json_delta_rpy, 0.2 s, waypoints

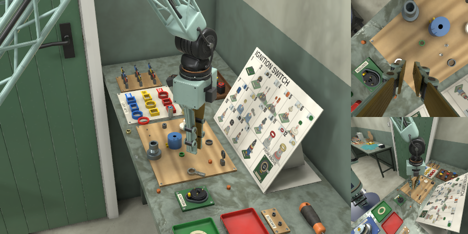R 709 405 88, -1 -1 -100, 73 68 -1, 20. Base. Camera 348 -676 938, 23 80 -55, 96 -28 -2

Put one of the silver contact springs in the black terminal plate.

{"arm": {"position": {"x": 11.9, "y": 50.9, "z": -1.0}, "rotation": {"roll": 0.9, "pitch": -0.7, "yaw": -18.0}}, "base": {"forward": -0.1, "left": 0.1, "turn_left": 0.0}}
